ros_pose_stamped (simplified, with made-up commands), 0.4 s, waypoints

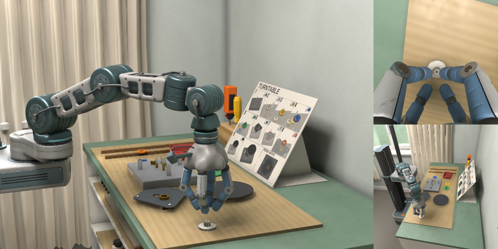R 436 -580 73, 0 0 -100, 54 84 0, 26, tips 0 -22 157, 22 0 157, 0 22 158, -22 0 157. Base. Camera -41 -1891 578, 30 93 -21, 95 -32 -2
pose: {position: {x: 0.4357, y: -0.5804, z: 0.0732}, orientation: {x: -0.279, y: -0.960, z: -0.001, w: 0.001}}
gripper: {position: 0.0257}
thumb: {thumb_x: 0.0000, thumb_y: -0.0222, thumb_z: 0.1572}
index: {index_x: 0.0220, index_y: 0.0000, index_z: 0.1571}
middle: {middle_x: 0.0000, middle_y: 0.0225, middle_z: 0.1579}
ring: {ring_x: -0.0215, ring_y: 0.0000, ring_z: 0.1574}
base: {forward: 0.0000, left: 0.0000, turn_left: 0.000}

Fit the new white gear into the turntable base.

pose: {position: {x: 0.4357, y: -0.5791, z: 0.0628}, orientation: {x: -0.279, y: -0.960, z: 0.001, w: 0.000}}
gripper: {position: 0.0251}
index: {index_x: 0.0219, index_y: 0.0000, index_z: 0.1572}
middle: {middle_x: 0.0000, middle_y: 0.0222, middle_z: 0.1572}
ring: {ring_x: -0.0214, ring_y: 0.0000, ring_z: 0.1574}
base: {forward: 0.0002, left: 0.0000, turn_left: 0.000}
